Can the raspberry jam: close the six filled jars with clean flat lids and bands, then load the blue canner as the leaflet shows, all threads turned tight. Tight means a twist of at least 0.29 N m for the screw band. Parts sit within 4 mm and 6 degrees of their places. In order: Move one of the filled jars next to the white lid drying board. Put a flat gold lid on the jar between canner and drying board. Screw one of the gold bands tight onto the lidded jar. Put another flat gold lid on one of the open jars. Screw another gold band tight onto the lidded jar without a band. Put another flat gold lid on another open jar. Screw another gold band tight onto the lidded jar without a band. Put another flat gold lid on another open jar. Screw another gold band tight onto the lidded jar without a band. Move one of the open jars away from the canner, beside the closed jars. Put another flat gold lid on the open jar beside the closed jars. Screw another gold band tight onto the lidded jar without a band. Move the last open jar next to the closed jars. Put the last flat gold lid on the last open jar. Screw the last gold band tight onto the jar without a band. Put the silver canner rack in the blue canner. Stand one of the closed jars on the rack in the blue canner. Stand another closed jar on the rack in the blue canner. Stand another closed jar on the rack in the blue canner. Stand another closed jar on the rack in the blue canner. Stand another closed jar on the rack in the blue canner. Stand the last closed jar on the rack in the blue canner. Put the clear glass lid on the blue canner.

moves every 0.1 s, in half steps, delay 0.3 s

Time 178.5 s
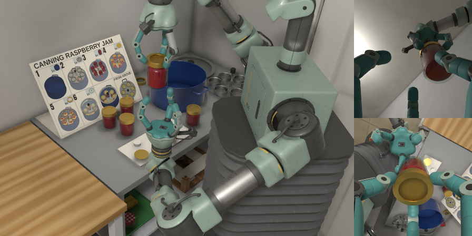C536 R494608469500600500430500571052t500466646i529518646m470517646e517570532 L496633464501400500537500593071t500544646i538478646m462478646e509675399

L503482500t500497500i497501500m503502500
Lt500495500i496502500m504502500
Lt500495500i496502500m504502500
Lm504502500
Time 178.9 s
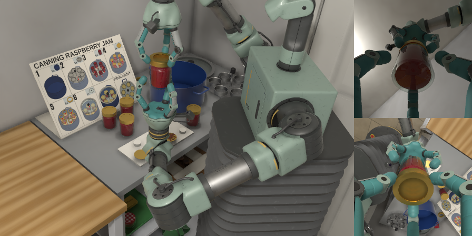C536 R495608468501600500427501568052t500466646i529518646m470517646e518570531 L495625468500400500540500592069t500543646i537479646m463479646e506669400

Lt500495500i496502500m504502500
Lt500495500i496502500m504502500
Lt500501500i496502500m499500500
Lt500499500i499501500m501501500
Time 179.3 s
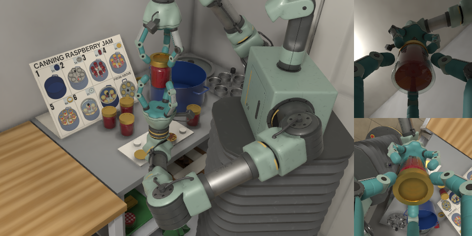C536 R495608468501600500427501569052t500466646i529518646m470517646e518570531 L495624468500400500540500592057t500536646i532481646m468481646e506669400

R504498501500502500500t500516495i478488491m523489491 Lt500493498i493505498m509505498
R504498501500522500500t500518494i476486489m525487490 Lt500486496i486509495m517510494
R504498501501548501500 Lt500483494i481511492m521512492
R503500503501582501500i475487489 Lt500484495
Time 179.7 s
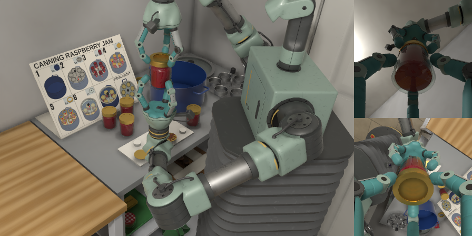C536 R495608468501600500427501569052t500466646i529517646m470517646e518570531 L495624468500400500540500592056t500536647i530482647m468482647e506669400

R503500503501608501500 Li482511493m519511493
R503500503500622500500
R503500503500628500500
R503500503500628500500
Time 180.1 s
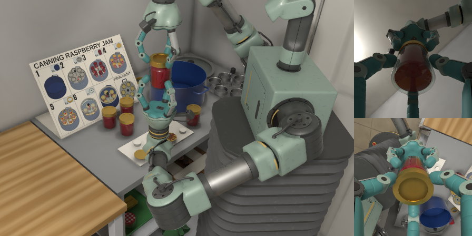C536 R495608468500600500447500585052t500466646i530517646m471518646e518570531 L495624468500400500540500592052t500534646i528483646m470483646e506669400

R503500503501628501500
R503498503501628501500
R504498501501630501500
R503498503500630500500
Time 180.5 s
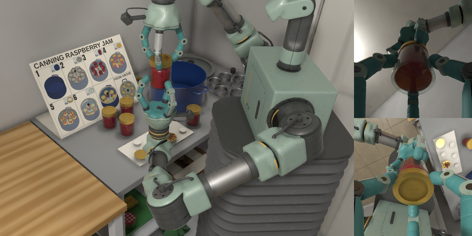C536 R495608468501600500531500595052t500466646i530517646m471518646e518570531 L495625468500400500540500592052t500534646i528483646m470483646e506669400

R503500503500628500500
R503500503500628500500e490506499
R503500503501628501500i474488489m524486490
R503498503500626500500
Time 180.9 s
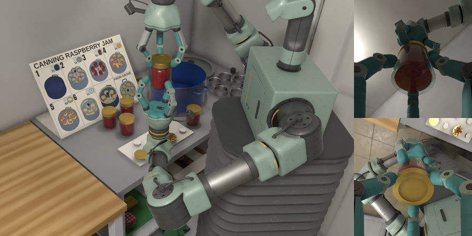C536 R495609468501600500590499543052t500466646i530517646m471518646e518570531 L495624468500400500540500592052t500534646i528483646m470483646e506669400

R503498503501620499500
R503498503501602499500
R504498501501582499500
R504498501500566500500
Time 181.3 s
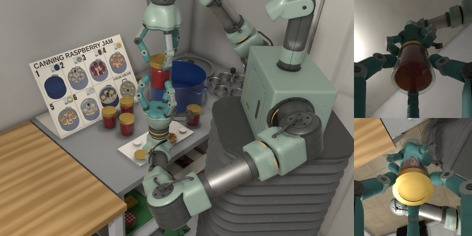C536 R495609468500600500597500475052t500466646i530517646m471517646e517570531 L495625468500400500540500592052t500534646i528483646m470483646e506669400

R506498503500562500500
R504498504500560500500
R504498504500562500500 Li484512493
R503498503500562500500i473490489m523485490 Lm521509492
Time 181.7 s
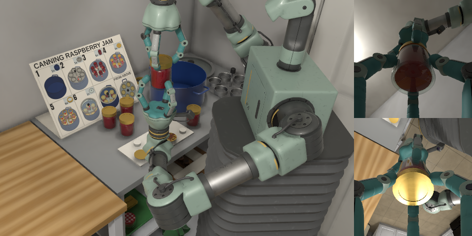C536 R495609468501600500565499424052t500466646i530517646m471517646e517570531 L495625468500400500540500592052t500534646i528483646m470483646e506669400

R503496503500494500500m521483490 L503498503500500500500
Ri471493489m520481490 Li487514494m523507492
Ri470494489m520480490
hold
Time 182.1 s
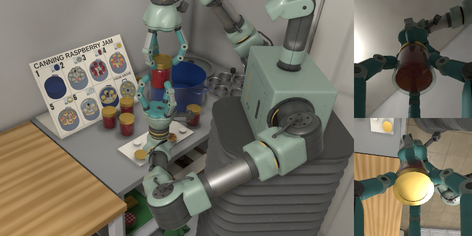C536 R495609468501600499537499407052t500466646i532514646m473520646e517570532 L495625468500400500541500591052t500534646i526482645m468485646e506669400

hold
R503496503500508500500
R503496503500514500500
R503496503500520500500
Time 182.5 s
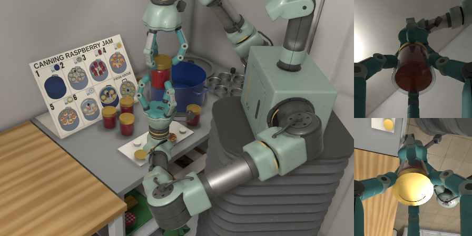C536 R495609468501600499549499413052t500466646i529516646m471518647e517570532 L495625468500400500541500591052t500534646i528483646m469483646e506669400

R503496503500520500500
Ri472493489m522481489 Li486515494m522507493
R504496501500508500500
hold
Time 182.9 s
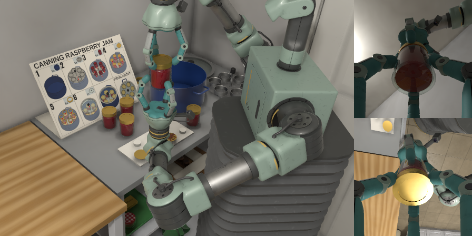C536 R495609468501600499542499409052t500466646i530515646m471519647e517570532 L495625468500400500541500591052t500534646i527482646m468484646e506669400

Ri471495489m521479489 Li488516494m524506492
R504496501500504500500
Lt500488497i491512496m517506495
Lt500496499i497504499m506502499
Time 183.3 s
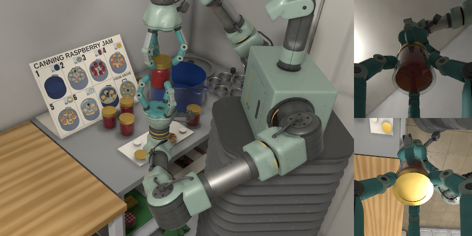C536 R495609468501600499539499408052t500466646i530515646m471519647e517570532 L495625468500400500542500591052t500534646i527482646m468484646e506669400

Lt500501500i501500500m499500500
R501496501 Lt500502500i502500500m498498500
L503500500t500503500i503500500m498497500
Ri479491491m528486488 L503514500t500504500i503499500m497497500
L504534498500498500500t500507500i508497500m495495500
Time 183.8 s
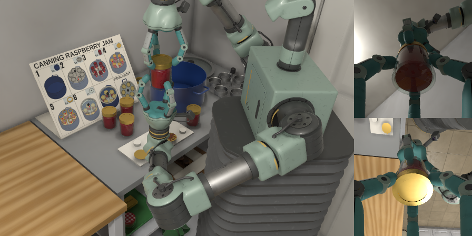C536 R495609468501600499538499408052t500466646i526518646m467515647e518570532 L495625468500400500541500591055t500535646i528480646m466484646e506669400

Ri482489492m531488488 L510554480500494500500
R502498504 L519560455500488500500m499497500
R495510512500496500500 L534548415500480500500i503500500
R486526522500494500500i481488491m530487488 L546528383500476500500t500501500e574518394
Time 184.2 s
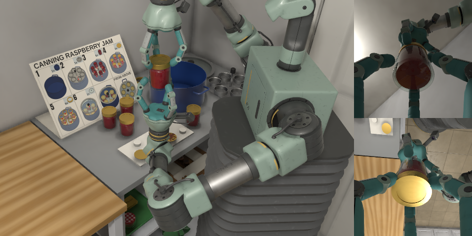C536 R495609468501600499538499407052t500467646i523520645m465514647e518570532 L495627467500400500540500591064t500540646i532479646m463481646e507672400

R472552540500490500500 L552510364499472501500e587498379
R459572555500484500500m530487487 L553500360500472503500e596488379
R448590569499478501500m531486487 L553496360500470503500e606484385
R442602577499474501500 L554498363501470501500e613482395
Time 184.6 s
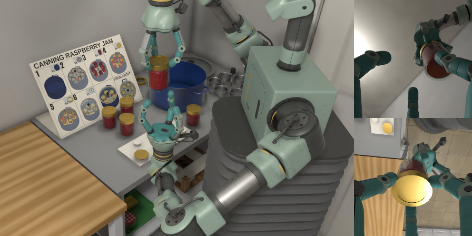C536 R493612470501600499540499408052t500467646i525519646m466516647e514572536 L501637451500400500528500596071t500544646i537478646m462478646e521679382

R439606580500470500500 L555496361501470501500e620472403
R439608580501468501500m529486488 L553496360501472501500e623466414
R440608578501466501500 L555496358501472501500e625460424
R440608578500464500500 L553494360501472501500e620454436
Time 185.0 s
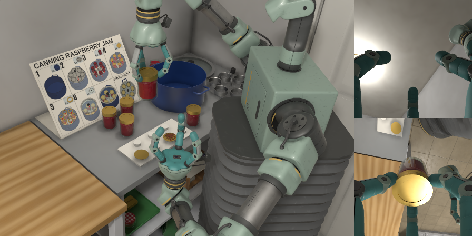C536 R483629482501600499552499415052t500467646i527518646m468517647e505583550 L510637425500400501510501599072t500544646i538478646m462478646e541675362

R440608578500464500500 L548486371501472501500
R439608580500464500500 L541480389501476501500
R439608577500464503500 L531472420501482501500
R439608577500462503500t499517494i479488491m529487487 L521470449501486501500
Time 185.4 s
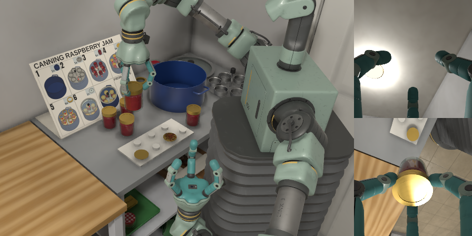C536 R471650496501600500569499428052t500467646i527518646m468517647e499595562 L519637399500400501493501600072t500544646i538478646m462478646e564666349

R439608577499464501500 L510476477
R439610577500466500500 L505488491
R440610575500468500500 L503494500
R443610572501472501500
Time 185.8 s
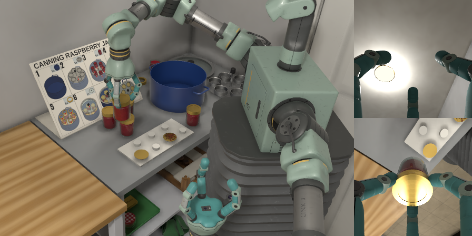C536 R461668508500600500583500444052t500467646i527518646m468517647e496605569 L524633386500400501482501598072t500544646i538478646m462478646e573660345

R450604568500476503500
R458594559500480503500
R470578543499486501500
R480562528499492501500
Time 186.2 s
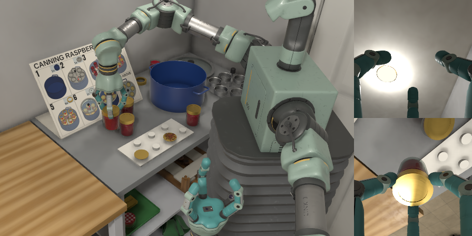C536 R450689521501600500592499462052t500467646i528517646m470518646e494618575 L524632385500400501481501598072t500544646i538478646m462478646e573659345

R492544515
R497530506
R501518501
R503512500t499513496i482493494m521488492
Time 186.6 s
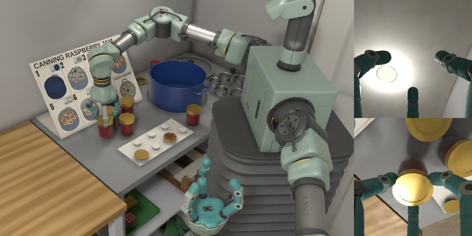C536 R443706530501600499596499472052t500467646i528517646m470518646e493629577 L524632385500400500481500598072t500544646i538478646m462478646e573659345

Rt500504499i494497498m508496498
Rt500499500i501500500m499500500
Rt500498500i501501500m498501500
Rt500497500i502502500m498502500
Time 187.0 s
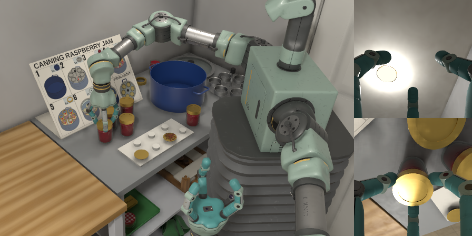C536 R443710530500600499596500471052t500467646i529517646m470518646e493631577 L524632385500400500481500598072t500544646i538478646m462478646e573659345

Rt500497500i503502500m497502500
Rt500493500i507504500m494503500
Rm495502500
hold
hold
